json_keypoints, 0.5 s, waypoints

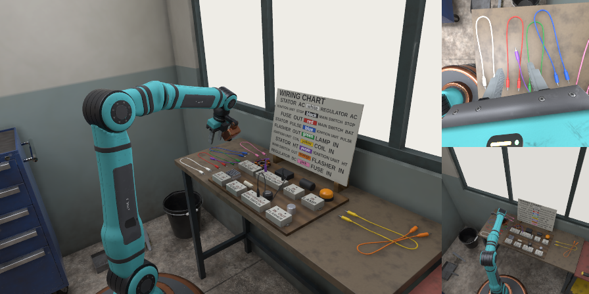R 678 -68 120, 14 37 -92, 93 -36 0, 46. Base. Camera -547 -692 658, 83 40 -39, 40 -91 -10
{"arm": {"points": [661.1, -112.3, 229.8, 647.3, -56.1, 119.6, 708.8, -80.0, 119.5]}, "base": [0.0, 0.0, 0.000]}

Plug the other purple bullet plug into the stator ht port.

{"arm": {"points": [673.2, -97.4, 120.0, 671.8, -31.5, 17.1, 715.2, -46.8, 17.0]}}
